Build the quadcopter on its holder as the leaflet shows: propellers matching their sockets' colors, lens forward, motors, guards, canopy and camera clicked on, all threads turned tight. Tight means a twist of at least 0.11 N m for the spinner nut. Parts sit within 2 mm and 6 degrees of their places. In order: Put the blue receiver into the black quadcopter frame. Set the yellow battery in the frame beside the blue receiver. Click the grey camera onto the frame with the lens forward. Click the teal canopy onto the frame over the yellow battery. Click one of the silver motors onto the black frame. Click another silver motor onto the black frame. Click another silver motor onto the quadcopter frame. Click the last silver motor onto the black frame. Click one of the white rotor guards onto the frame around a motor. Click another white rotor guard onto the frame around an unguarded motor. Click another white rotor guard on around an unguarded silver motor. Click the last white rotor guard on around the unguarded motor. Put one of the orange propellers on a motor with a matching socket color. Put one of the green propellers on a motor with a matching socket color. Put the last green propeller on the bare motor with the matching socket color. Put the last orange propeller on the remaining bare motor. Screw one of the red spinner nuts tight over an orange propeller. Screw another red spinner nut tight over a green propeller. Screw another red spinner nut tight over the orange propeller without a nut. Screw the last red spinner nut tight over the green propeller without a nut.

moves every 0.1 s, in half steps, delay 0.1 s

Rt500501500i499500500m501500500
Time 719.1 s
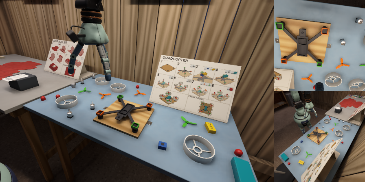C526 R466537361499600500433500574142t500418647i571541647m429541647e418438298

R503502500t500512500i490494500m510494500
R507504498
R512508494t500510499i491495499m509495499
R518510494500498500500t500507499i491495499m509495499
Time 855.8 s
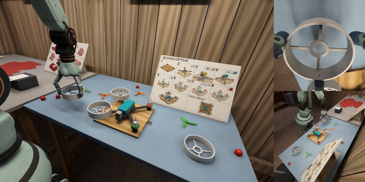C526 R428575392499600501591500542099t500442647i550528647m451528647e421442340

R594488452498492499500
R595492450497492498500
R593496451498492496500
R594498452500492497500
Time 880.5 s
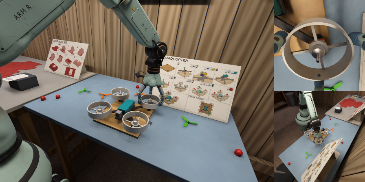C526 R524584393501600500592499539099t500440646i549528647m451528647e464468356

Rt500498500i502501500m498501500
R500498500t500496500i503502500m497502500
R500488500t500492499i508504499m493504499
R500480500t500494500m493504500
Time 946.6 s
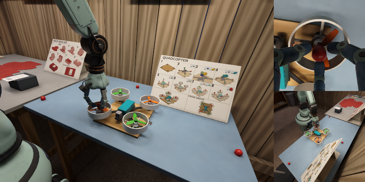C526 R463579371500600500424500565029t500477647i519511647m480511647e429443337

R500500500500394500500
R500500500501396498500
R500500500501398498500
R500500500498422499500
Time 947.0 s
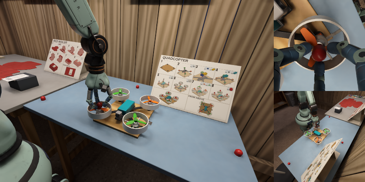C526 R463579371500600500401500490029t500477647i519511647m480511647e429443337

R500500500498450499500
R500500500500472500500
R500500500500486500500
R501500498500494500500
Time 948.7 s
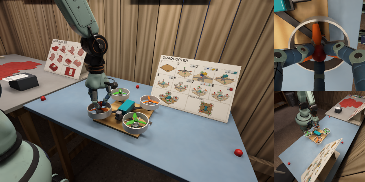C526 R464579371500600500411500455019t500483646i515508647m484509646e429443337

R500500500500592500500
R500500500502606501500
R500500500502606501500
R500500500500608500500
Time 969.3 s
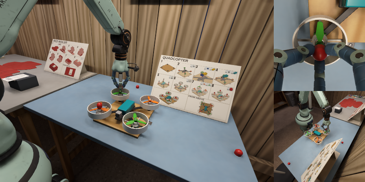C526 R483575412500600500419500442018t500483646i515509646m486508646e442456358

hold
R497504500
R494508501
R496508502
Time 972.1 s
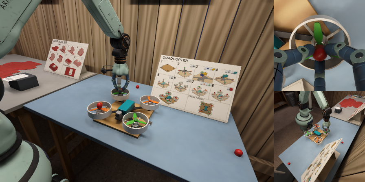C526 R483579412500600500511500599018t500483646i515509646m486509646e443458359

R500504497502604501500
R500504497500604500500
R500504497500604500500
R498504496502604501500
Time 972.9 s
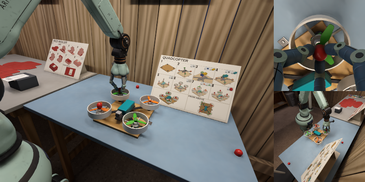C526 R482579411501600500600499490018t500483646i516509646m487509646e443458359

R498504499502604501500
R498504499499604502500
R497504500499602502500
R497504500500602500500
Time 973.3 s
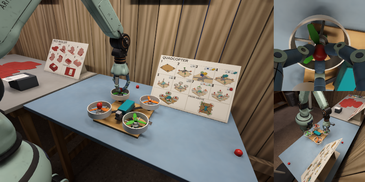C526 R482579411500600500564500423018t500483646i516509646m487509646e443458359

R498504499500604500500
R498504499502604501500
R499504502502600501500
R499504502500582500500
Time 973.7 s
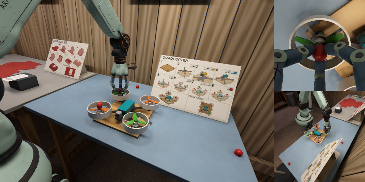C526 R482579412500600500492500400018t500483646i516508646m487509646e443458359

R500504500500560500500
R498504499500534500500
hold
hold
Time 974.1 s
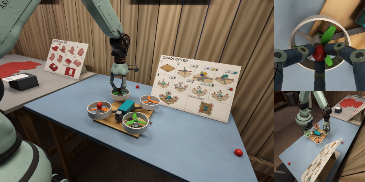C526 R482579412500600500456500410018t500483646i515508646m486509646e443458359

Rt501511495i485493492m512491493
R500504500500498500500t500504499i495497498m504497498
R501502498499492502500t500499500i501500500m499501500
R501500498499482502500t500497500i503501500m498502500
R501500498500448500500t500496500i504502500m497502500
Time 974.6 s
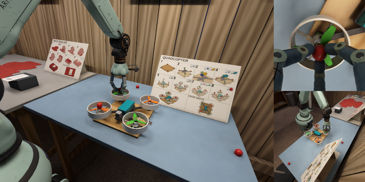C526 R482579412500600500458500409020t500482647i516509646m485509647e443458359

R501500498500412500500
R500500500498396499500t500499500i501501500
R500500500498392499500m498501500
R500500500500392500500t500499500m498501500
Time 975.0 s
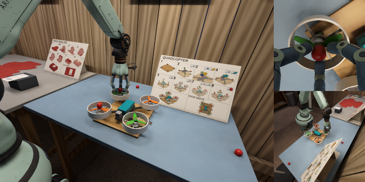C526 R482579411500600500514500401027t500478647i520511646m483511647e443458359

R500500500500394500500
R500500500500392500500i500501500
R500500500500392500500m499500500
R500500500500392500500
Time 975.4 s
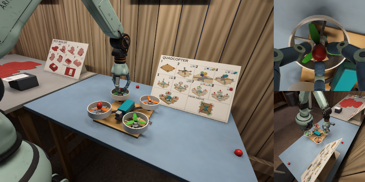C526 R482579411500600500582500442029t500477647i519511646m481512647e443458359

R500500500498392499500
R500500500498392499500
R500500500500392500500
R500500500499392502500
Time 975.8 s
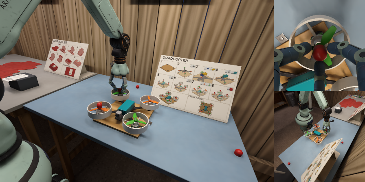C526 R482579411501600500598499520030t500477647i519512646m480512647e443458359

R500500500498396499500
R500500500498422499500
R500500500500450500500
R500500500500472500500
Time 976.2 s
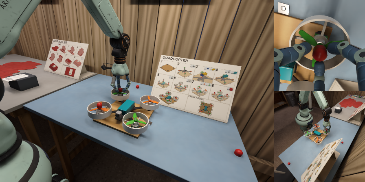C526 R482579411500600500559500580030t500477647i519512646m480512647e443458359

R500500500500488500500
R500500500500496500500
hold
hold
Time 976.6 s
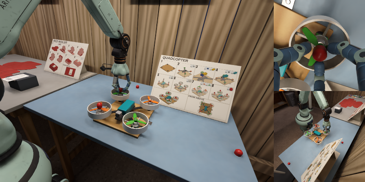C526 R482579411500600500548500588030t500477647i519512646m480512647e443458359

Rt500505500i496497500m505497500
R499500502
Rt500505500
R500500500500502500500t500505500i496497500m501500500
R500500500500504500500t500501500i499499500m503499499
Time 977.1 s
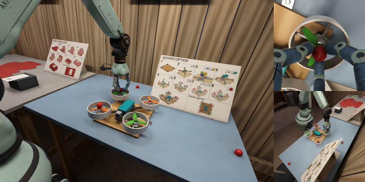C526 R482579412500600500548500588022t500481647i516510647m483510647e443458359

R500500500500506500500t500504498i494497497m507496497
R500500500500512500500t500507496i491495495m511493495
R500500500500526500500m510494495
R500500500500556500500
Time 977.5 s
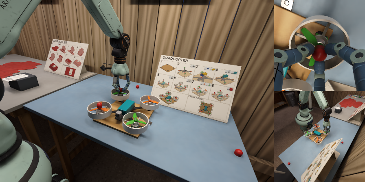C526 R482579412500600500553500585020t500483647i516509646m484509647e443458359

R500502500502584501500
R499502502502596501500i490496495m509493495
R500502500500598500500t500508497i489496495m510493495
R500502500500598500500t500509496i488495494m511492494
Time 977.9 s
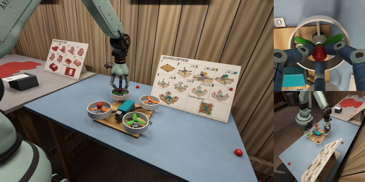C526 R482579412500600500590500544019t500483646i516508646m485509647e443458359

R500500500502598501500m512492494
R500500500502598501500
R500502500500598500500i487495494
R500502500500598500500
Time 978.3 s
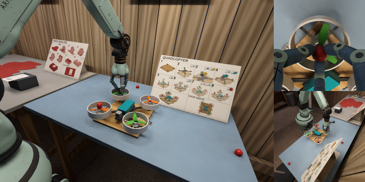C526 R482579412500600500596500472019t500483646i515508646m485509647e443458360

R500500500500598500500
R500500500500598500500
R500502500501596498500
R500502500501596498500
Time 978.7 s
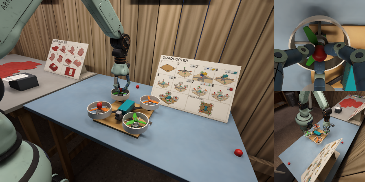C526 R482579412500600499551500414019t500483646i515508646m485509647e443458360

R500500500502598501500
R500500500502598501500
R500502500500590500500
R500502500500556500500
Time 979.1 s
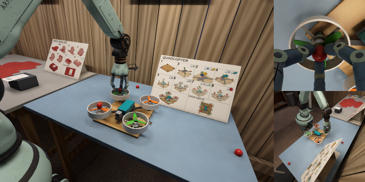C526 R482579412500600500480500402019t500483646i515508646m485509647e443458360

R500500500500520500500m511491494
hold
Rt500508497i489497495m509492495
Rt500505498i493498497m506495497
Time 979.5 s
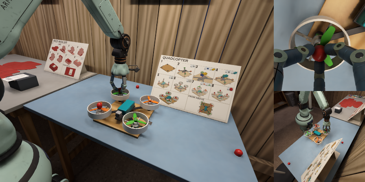C526 R482579412500600500455500411019t500483646i515508646m485509647e443458360

R500500500500498500500t500502499i498499499m502498499
R500500500500496500500t500499500i501500500m499501500
R500500500500492500500t500497500i503501500m498502500
R500500500500482500500t500496500i503502500m497502500
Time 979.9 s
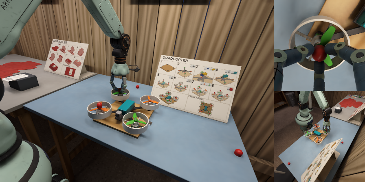C526 R482579412500600500457500410021t500482647i516509646m484509647e443458360

R500500500500448500500
R501500498500412500500m498501500
R501500498500398500500t500499500i501501500
R500500500498396499500
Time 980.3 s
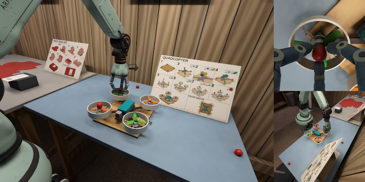C526 R482579412500600500494500400028t500478647i519511646m481511647e443458360

R500500500498396499500
R500500500500394500500
R500500500500394500500
R500498500500392500500
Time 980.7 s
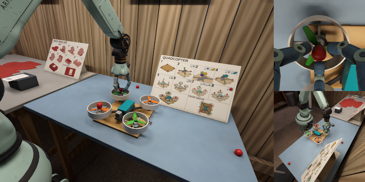C526 R482579412500600500567500426029t500477647i519511646m480511647e443458360

R500500500500394500500
R500500500500394500500
R500500500498394499500
R500500500498394499500
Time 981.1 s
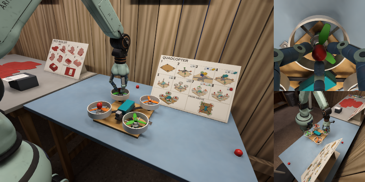C526 R482579412500600500600500498029t500477647i520511646m480511647e443458359

R500500500499396502500
R500500500499394502500
R500500500498394499500
R500500500498394499500
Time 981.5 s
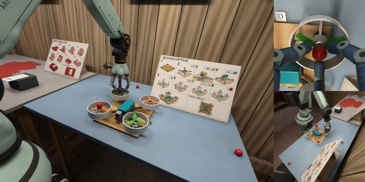C526 R482579412500600500570500571029t500477647i520511646m480511647e443458359

R500500500500394500500
R500500500500394500500
R500500500500394500500
R500500500498394499500
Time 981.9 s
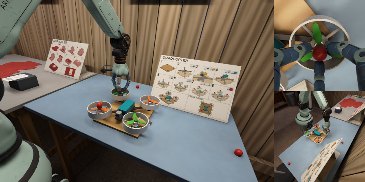C526 R482579411500600500498500600029t500477647i520511646m480511647e443458359

R500500500498392499500
R500500500500394500500
R500500500500394500500
R500500500498394499500
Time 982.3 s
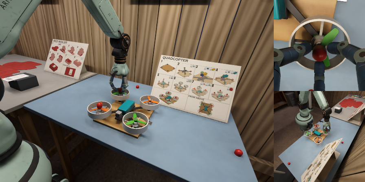C526 R482579412500600500426500567029t500477647i520511646m480511647e443458359

R500500500498394499500
R500500500500394500500
R500500500500392500500
R500500500498400499500
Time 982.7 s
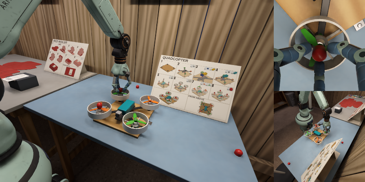C526 R482579412500600500400500492029t500477647i520511646m480511647e443458359

R500500500498424499500
R500500500500450500500
R500500500500472500500
R500500500500486500500
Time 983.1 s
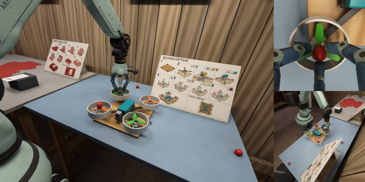C526 R482579412500600500421500438029t500477647i520511646m480511647e443458360

hold
hold
Rt500505500i496498500m505497500
hold
